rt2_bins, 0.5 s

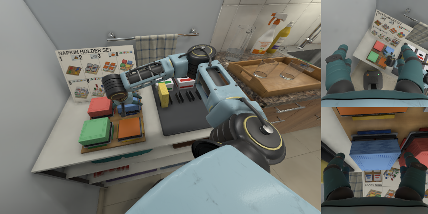R 527 -181 86, 45 -25 -86, 52 85 2, 112, tips 18 -71 128, 19 71 128, -19 71 128, -19 -71 129. L 445 31 610, 64 -7 -77, -4 -100 6, 112, tips 19 66 131, 19 -66 131, -19 -66 131, -19 66 131. Base. Head -41 49. Camera 112 -52 503, 49 -44 -75, -66 -75 0

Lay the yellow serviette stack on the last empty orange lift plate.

0 119 101 158 183 150 89 0 128 128 128 128 128 128 128 128 128 128 128 128 128 128 128 128 128 128 0 128 128 128 128 128 128 128 128 128 128 128 128 128 128 128 128 128
